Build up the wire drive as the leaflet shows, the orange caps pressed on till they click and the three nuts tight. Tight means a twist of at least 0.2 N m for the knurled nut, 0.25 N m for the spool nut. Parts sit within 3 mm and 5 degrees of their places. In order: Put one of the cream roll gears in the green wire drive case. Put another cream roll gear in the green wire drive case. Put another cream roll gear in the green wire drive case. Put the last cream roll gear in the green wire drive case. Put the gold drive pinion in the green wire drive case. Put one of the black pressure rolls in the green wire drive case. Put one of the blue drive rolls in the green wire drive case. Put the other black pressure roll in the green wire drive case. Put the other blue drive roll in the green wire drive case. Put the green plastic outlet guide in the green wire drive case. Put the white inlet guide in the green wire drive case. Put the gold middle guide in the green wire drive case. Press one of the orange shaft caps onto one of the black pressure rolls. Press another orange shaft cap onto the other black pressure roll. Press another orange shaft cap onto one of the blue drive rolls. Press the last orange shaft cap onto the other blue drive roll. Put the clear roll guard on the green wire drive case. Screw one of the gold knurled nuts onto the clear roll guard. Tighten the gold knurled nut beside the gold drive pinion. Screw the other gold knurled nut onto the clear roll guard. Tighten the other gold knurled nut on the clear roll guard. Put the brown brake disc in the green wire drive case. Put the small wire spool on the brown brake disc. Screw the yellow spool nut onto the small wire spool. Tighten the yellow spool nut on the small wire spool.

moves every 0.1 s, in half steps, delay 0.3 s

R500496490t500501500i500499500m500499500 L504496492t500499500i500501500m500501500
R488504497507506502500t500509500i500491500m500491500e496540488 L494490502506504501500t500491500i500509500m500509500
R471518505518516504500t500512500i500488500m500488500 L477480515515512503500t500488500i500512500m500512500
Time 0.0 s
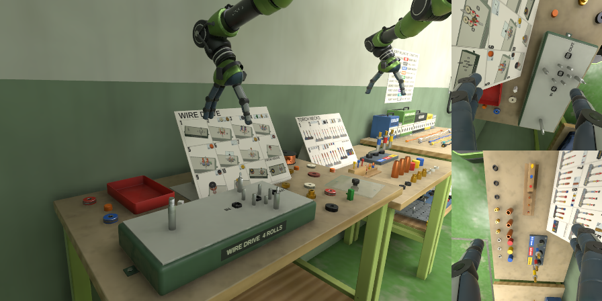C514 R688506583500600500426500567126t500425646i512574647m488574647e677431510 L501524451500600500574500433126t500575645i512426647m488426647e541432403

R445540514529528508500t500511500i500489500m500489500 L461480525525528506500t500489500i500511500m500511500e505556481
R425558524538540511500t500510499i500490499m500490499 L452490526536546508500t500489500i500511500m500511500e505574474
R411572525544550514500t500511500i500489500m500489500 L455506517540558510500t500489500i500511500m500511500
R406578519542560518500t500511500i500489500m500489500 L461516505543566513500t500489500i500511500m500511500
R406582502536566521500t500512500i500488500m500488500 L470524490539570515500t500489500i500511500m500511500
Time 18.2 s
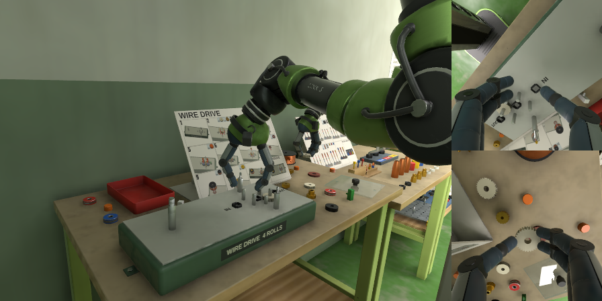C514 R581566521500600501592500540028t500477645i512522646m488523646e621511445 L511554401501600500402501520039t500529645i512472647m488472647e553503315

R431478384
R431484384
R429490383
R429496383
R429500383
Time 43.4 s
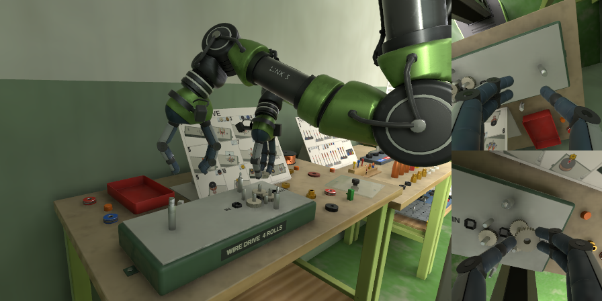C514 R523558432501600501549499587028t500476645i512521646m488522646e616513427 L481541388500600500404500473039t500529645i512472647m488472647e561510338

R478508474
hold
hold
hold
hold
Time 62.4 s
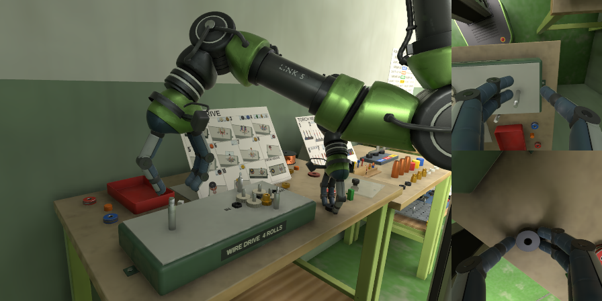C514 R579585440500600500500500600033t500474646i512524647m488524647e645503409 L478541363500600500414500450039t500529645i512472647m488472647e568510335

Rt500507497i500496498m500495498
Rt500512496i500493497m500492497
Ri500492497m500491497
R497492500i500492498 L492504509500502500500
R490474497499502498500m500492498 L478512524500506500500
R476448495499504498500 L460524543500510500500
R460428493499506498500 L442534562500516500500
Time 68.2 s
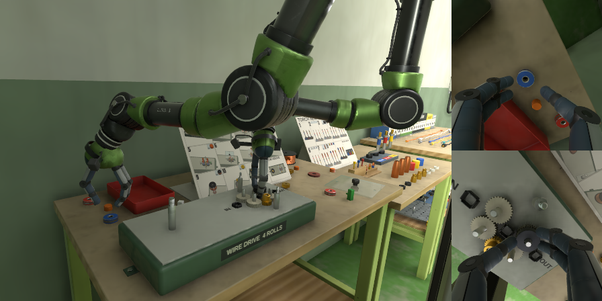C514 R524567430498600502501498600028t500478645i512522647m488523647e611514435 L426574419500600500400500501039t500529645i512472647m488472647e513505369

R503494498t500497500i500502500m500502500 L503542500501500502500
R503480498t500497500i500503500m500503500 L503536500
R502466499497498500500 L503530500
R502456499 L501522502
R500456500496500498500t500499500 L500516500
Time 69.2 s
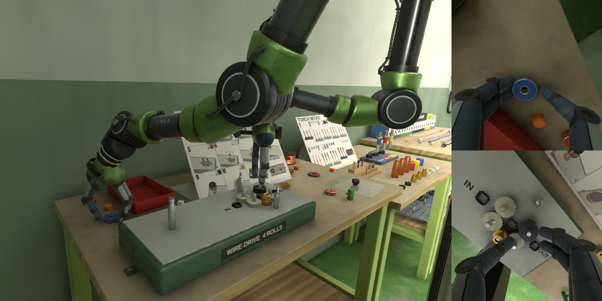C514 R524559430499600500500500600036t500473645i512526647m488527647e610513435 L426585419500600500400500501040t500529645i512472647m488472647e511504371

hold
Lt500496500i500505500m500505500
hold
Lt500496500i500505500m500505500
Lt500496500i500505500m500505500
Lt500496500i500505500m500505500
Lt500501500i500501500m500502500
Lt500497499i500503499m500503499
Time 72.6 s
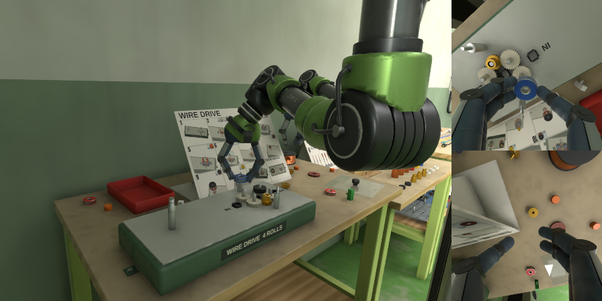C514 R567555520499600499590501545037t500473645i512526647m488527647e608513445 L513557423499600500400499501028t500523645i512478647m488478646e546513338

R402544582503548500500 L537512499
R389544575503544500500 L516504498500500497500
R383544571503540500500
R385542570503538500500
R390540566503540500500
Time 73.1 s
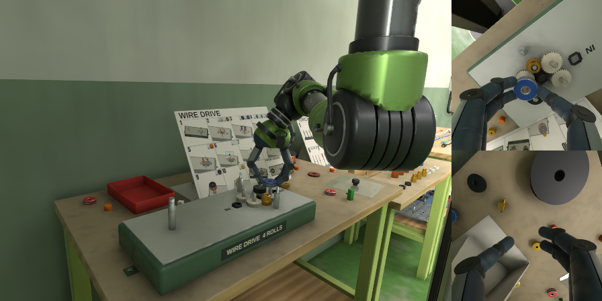C514 R558563543500600499599500513037t500473645i512526647m488527647e602509462 L529560423501600500400501501028t500523645i512478647m488478646e544513337

R402534557503538500500
R420528546504532502500
R442518529504520502500
hold
hold
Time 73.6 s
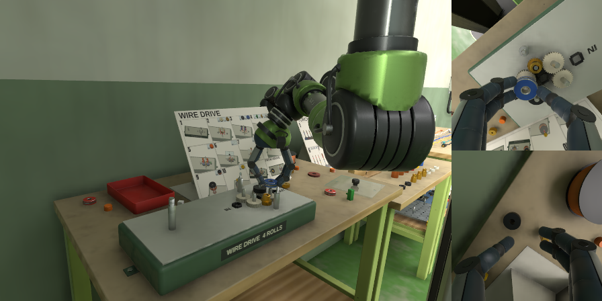C514 R536572557501600499599499486037t500473645i512526647m488527647e591501477 L529560423502600500400502501028t500523645i512478647m488478646e544513337

R496498498
hold
R499498498
hold
R499498498500502500500
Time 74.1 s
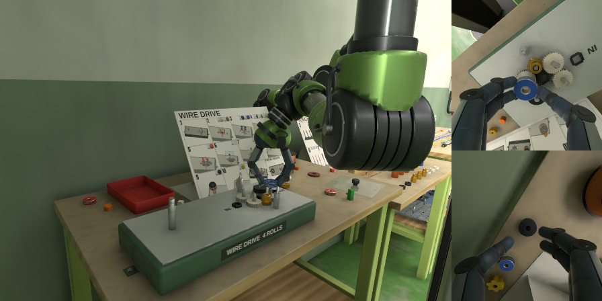C514 R531574560500600500598500479037t500473645i512526647m488527647e587497482 L529560423502600500400502501028t500523645i512478647m488478646e544513337

hold
L500500497
L502502499503500500500
L502506499
L500510497
L500514497
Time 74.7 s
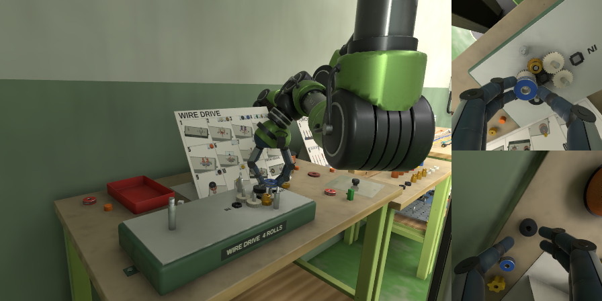C514 R530574561500600500598500479037t500473645i512526647m488527647e586497482 L529560423502600500400502501028t500523645i512478647m488478646e544513337

L500514497
L500514497
L500514497
L500514497
L500514497
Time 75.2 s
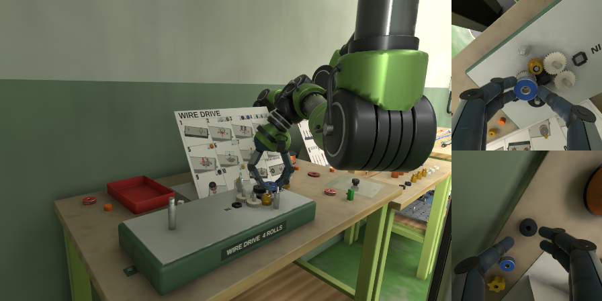C514 R530574560500600500598500478037t500473645i512526647m488527647e586497482 L529563424501600501400501501028t500523645i512478647m488478646e544513337

L500514497
L500514497
L500510497
L500506497
hold
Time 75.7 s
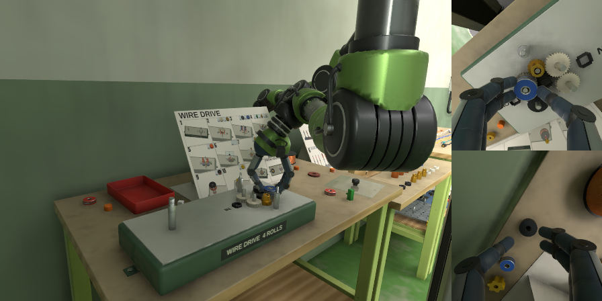C514 R530574561500600500598500478037t500473645i512526647m488527647e586497482 L529566424502600501400502501028t500523645i512478647m488478647e544513337

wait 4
L499498496
hold
hold
R500514497t500498501i500502500m500502500 Lt500494498i500507498m500506498
R502530499 Lt500498500i500502500m500502500
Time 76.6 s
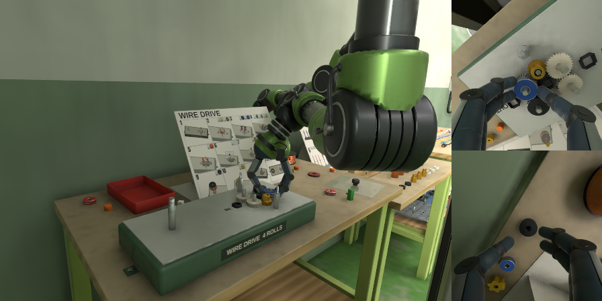C514 R530574561500600500598500478037t500473645i512526647m488527647e586497482 L529567424502600501400502501028t500523645i512478647m488478647e544513336

R502542499t500498500 L499496496t500501500i500499500m500499500
R502542499 L499494496t500502500i500498500m500498500
R502536499 L499482496t500503500i500497500m500497500
R503530498 L500468497498500501500
R502522496 L500456497t500501500
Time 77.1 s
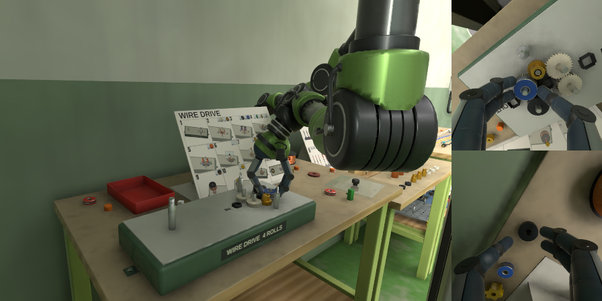C514 R531579561500600500598500479040t500471646i512528647m488528647e586496483 L529567423501600501400501501031t500524645i512476647m488476647e544513336

R500514497 L502456499500500503500t500501500
R500508497 L502468499500500503500t500501500
L502482499
hold
Lt500501501
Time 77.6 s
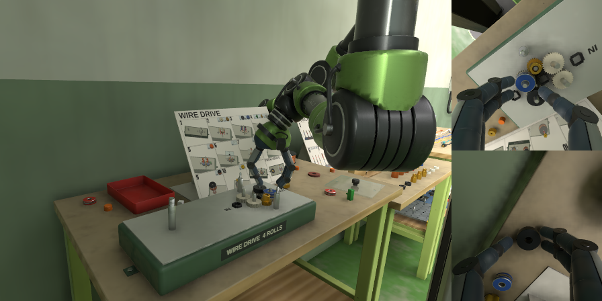C514 R531585561500600500598500478041t500470645i512528647m488529647e584494486 L529560423501600500400501501035t500526645i512474647m488474647e544513337

Ri500501499
Lt500501500
Rt500505500i500495500m500494500
Ri500496500m500495500
Ri500496500
Rt500505500i500495500m500494500
Rt500505500
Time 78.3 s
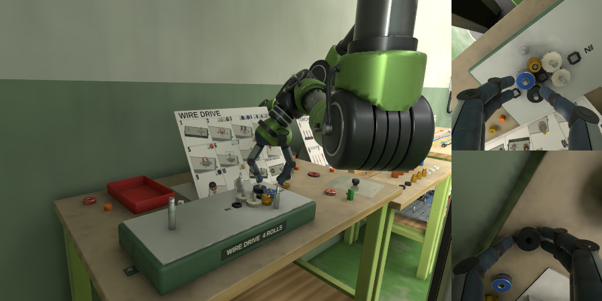C514 R531585561500600500598500478038t500472645i512526646m488527647e584493487 L529559423500600500400500501037t500528645i512474647m488474647e544513337

Rt500500501i500500501m500494500
Rt500503499i500498499m500497499
Rt500507497i500495498m500494498
Rt500511496i500491497m500492497
hold
R505490494500502500500t500510497m500491498 L494490489500502500500
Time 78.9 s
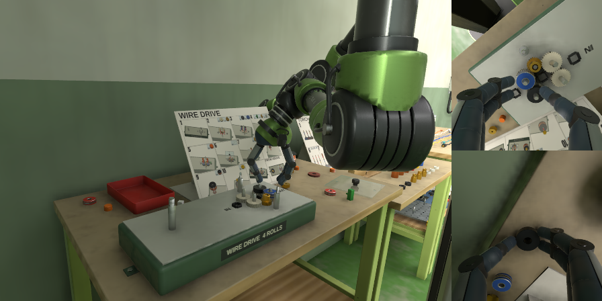C514 R531585561500600500598500478031t500476646i512523647m488524647e584493487 L529559423500600500400500501037t500528645i512474647m488474647e544513337

R515474486500508500500 L487474473500506500500
R533452475500516500500 L476458448500508500500
R553434457501526502500 L463450422500510500500
R571426441501530502500 L454450404500510500500
R582424430500524500500 L449450393500512500500
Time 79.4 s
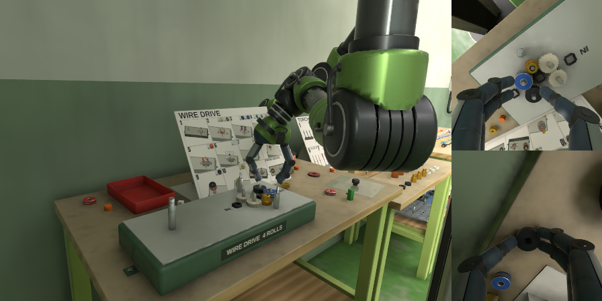C514 R532583560500600500597500476028t500477645i512523646m488523647e585495485 L528557422500600500400500502037t500528645i512474647m488474647e544513336

R587426423500516500500 L448450392500510500500
R589430419 L450452395500510500500
R593434417 L456458410498510501500
R590436414 L467468430500510503500
R586438409499498498500 L478478454500508503500
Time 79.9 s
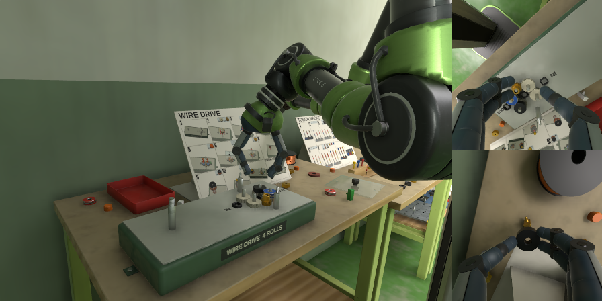C514 R547569547499600501592501461028t500477645i512523646m488523647e597508464 L518546402501600500401501510037t500528645i512474647m488474647e548509319

R578440401
R559448392499492498500 L496494488
R530458381497482500500
R498472376497472500500
R470484372499466498500
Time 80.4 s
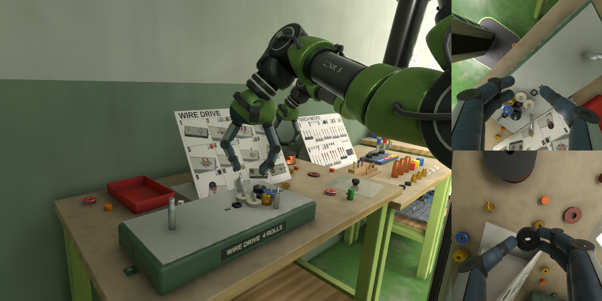C514 R564556529499600501592501461028t500477645i512523646m488523647e608513443 L512541391500600500401500516037t500528645i512474647m488474647e558505309

R449494373499464498500
R440500375499464498500
R437504377498464501500
R435506379498466501500
R435508379498466501500
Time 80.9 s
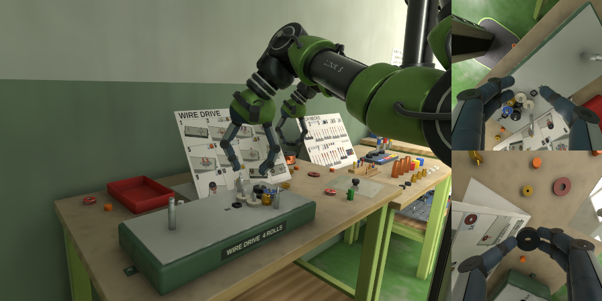C514 R561551503500600501598500480028t500477645i512523646m488523647e615513425 L512541390500600500401500516037t500528645i512474647m488474647e558504309

R435510379498468501500
R432510378498468501500
R432510378498466501500
R432510378498466501500
R432512378498464501500
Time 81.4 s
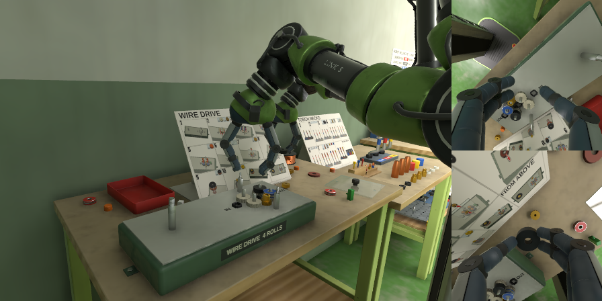C514 R547553478501600501600499504028t500477645i512523646m488523647e625511420 L512541390500600500401500516037t500528645i512474647m488474647e558504309

R431512379497464502500
R429512381497464502500
R429512381498468501500
R428512379498476501500
R427514382500484500500
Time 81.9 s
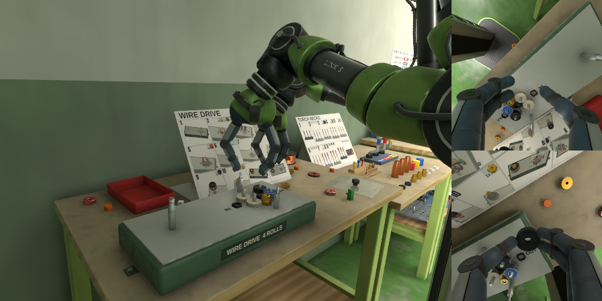C514 R533555454501600501596499529028t500477645i512523646m488523647e629511427 L512541390500600500401500516037t500528645i512474647m488474647e558504309

R428514386500488500500
R436514400500490500500
R448514419499492498500
R466514445
R483508471 L503500500
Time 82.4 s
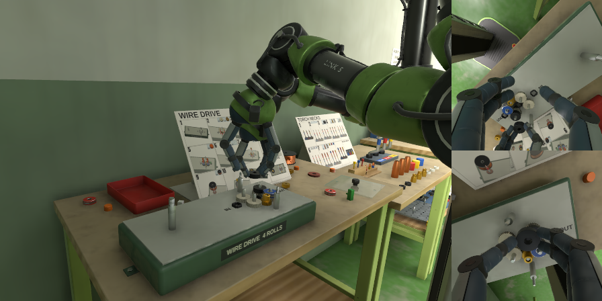C514 R518558430501600501590498543028t500477645i512523646m488523647e620513434 L512541390500600500401500516037t500528645i512474647m488474647e558504309

hold
hold
hold
R502500499
hold
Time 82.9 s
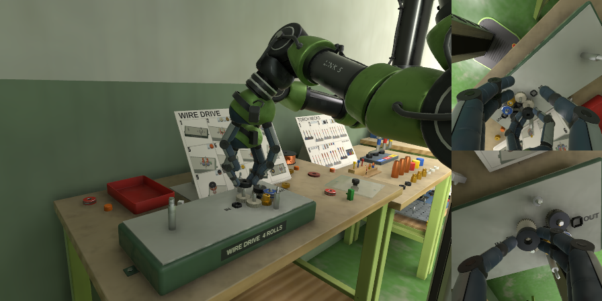C514 R512560421502600501589498545028t500477645i512523646m488523647e612514435 L512541390500600500401500516037t500528645i512474647m488474647e558504309

hold
hold
hold
L504500502
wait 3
L500498500
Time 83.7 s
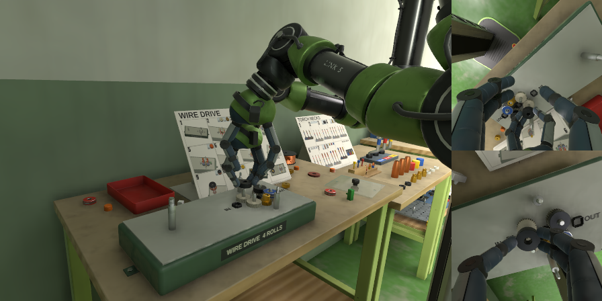C514 R512560421502600501589498545028t500477645i512523646m488523647e612514435 L512541390500600500401500516037t500528645i512474647m488474647e558504308

R500500500
R498502501501500502500
R497504502502500503500
R498508501
R501512502
R503514500501500502500
R503514500
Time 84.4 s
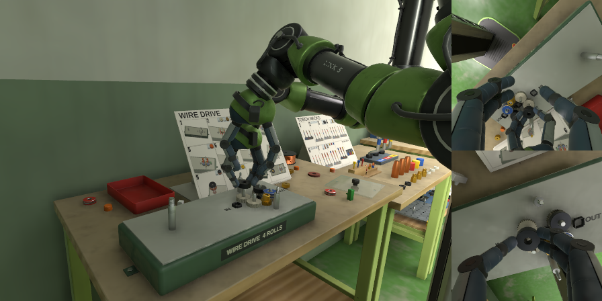C514 R512560421501600501589498545028t500477645i512523646m488523647e612514435 L512541391500600500401500516037t500528645i512474647m488474647e557505309

R502514499
R502514499
R500514500
R500514500
R500512500
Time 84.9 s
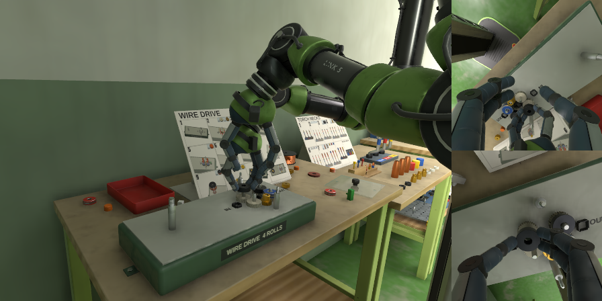C514 R512563421500600502589499545028t500478645i512523646m488523647e613513435 L512541391500600500401500516037t500528645i512474647m488474647e557504309

R500512500
R500510500
hold
hold
hold
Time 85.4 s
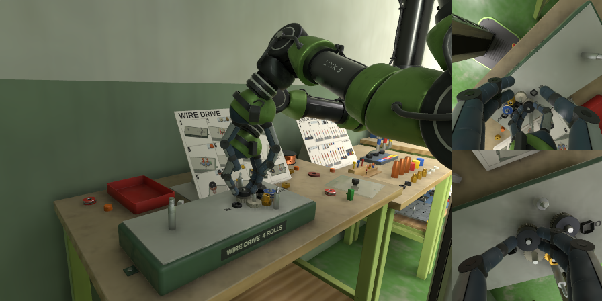C514 R512566421500600502589499545028t500478645i512523646m488523647e613513435 L512541391500600500401500516037t500528645i512474647m488474647e557504309

Rt500507498
R500498500t500503499i500497499m500497499
R500496500t500499500i500501500m500501500
R500494500t500498500i500502500m500502500
R500482500t500497500i500503500m500503500
R503468500497500500500
R503458500496500501500
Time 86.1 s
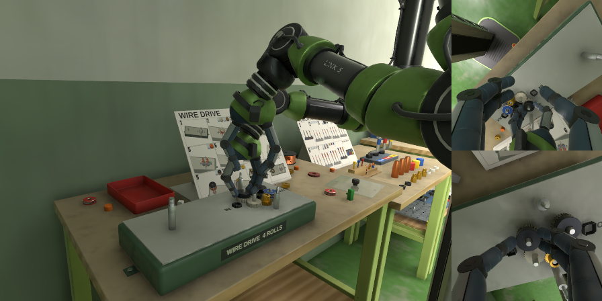C514 R512567421500600502589499545031t500477645i512524646m488525647e613513435 L512541390500600500401500516037t500528645i512474647m488474647e557505309

R503456500496500501500t500498500
R503468500
hold
hold
hold
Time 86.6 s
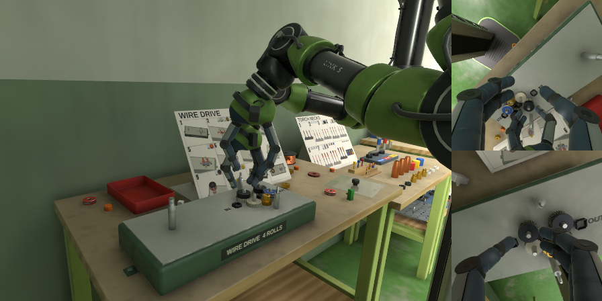C514 R511560421500600500589500545036t500474645i512527647m488527647e613513435 L512541390500600500401500516037t500528645i512474647m488474647e557504309

Rt500499501
hold
R502494499 L503494500
R502480499e500482500 L503482500e500482500
R502462499e500464500 L503464500e500464500
R503448500e500450500 L502448499e500450500
R503448500e500446500 L502446499e500446500
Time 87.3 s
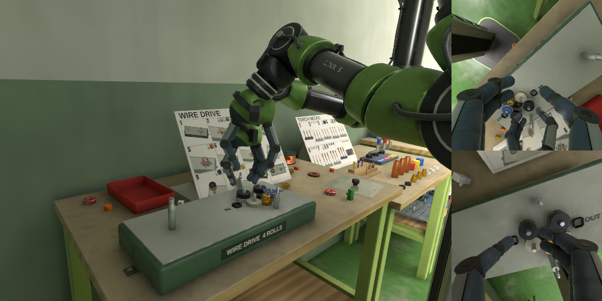C514 R512559421500600500589500545038t500472646i512527647m488527647e613513435 L512541391500600500401500516037t500528645i512474647m488474647e557505309

R503458500e500454500 L502456499e502452499
L503474500
hold
hold
R500496500
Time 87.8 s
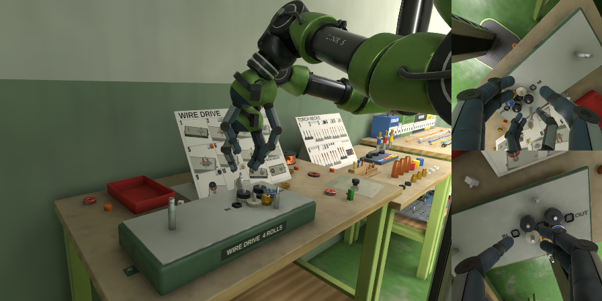C514 R512549421500600500589500545038t500472646i512527647m488527647e613505435 L512531390500600500401500516037t500528645i512474647m488474647e557496309

hold
hold
hold
B504503498
B515510494
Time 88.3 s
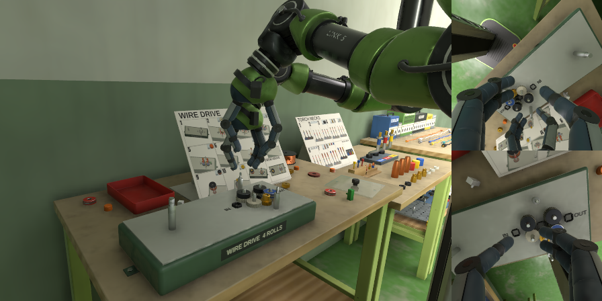C514 R511549421500600500589500545038t500472646i512527647m488527647e613503435 L512531391500600500401500516037t500528645i512474647m488474647e557494309

B526517489
B530520487
B524516490
hold
hold
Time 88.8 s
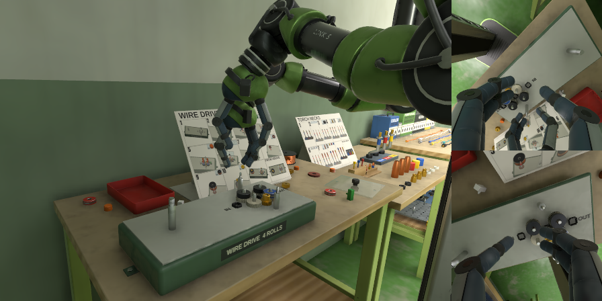C514 R505548424499600500590501543038t500472646i512527647m488527647e607503435 L505530393499600500402499518037t500528645i512474647m488474647e549494310

hold
hold
hold
hold
hold
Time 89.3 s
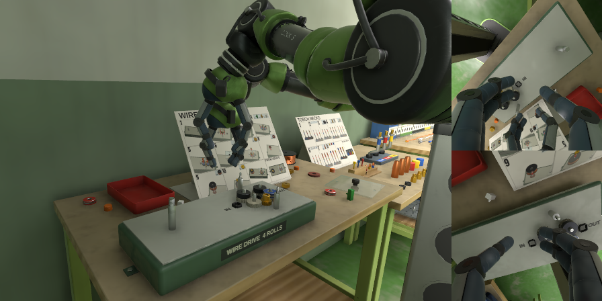C514 R500548425500600500591500542038t500472646i512527647m488527647e602503435 L499530394500600500402500519037t500528645i512474647m488474647e540494310

hold
hold
hold
R513498500 Lm500499499
R526502508500492500500 Lt500501500i500498499m500498499
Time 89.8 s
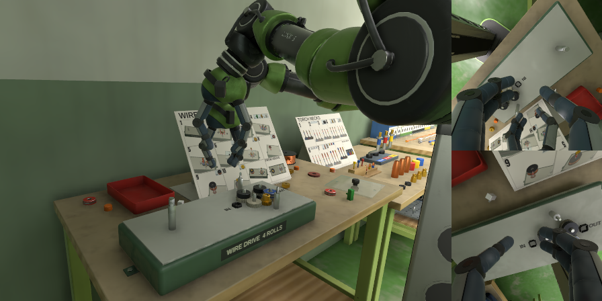C514 R498549425500600500591500542038t500472646i512527647m488527647e601503435 L497531394500600500402500519037t500528645i512474647m488474647e541494311

R543506517500482500500 L500496503500502500500m500498500
R570510529500470500500 L500480513500508500500
R591512536500462500500 L502462529500518500500i500499500
R607512542500458500500 L504458565501522502500
R616512543500456500500 L507464598500524500500
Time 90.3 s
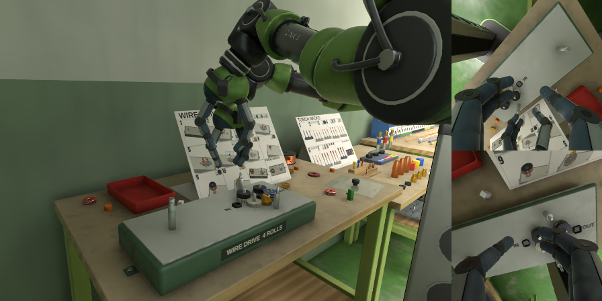C514 R503549427500600500588500547038t500472646i512527647m488527647e603503435 L499530394500600500402500520039t500529645i512473646m488472646e541494311

R617514544500454500500 L507474625500522500500
R614514544500454500500 L507480635500522500500
R607514542500456500500 L506482639500522500500
R598512536500460500500 L506484639500522500500
R579510528500466500500 L507482638500522500500
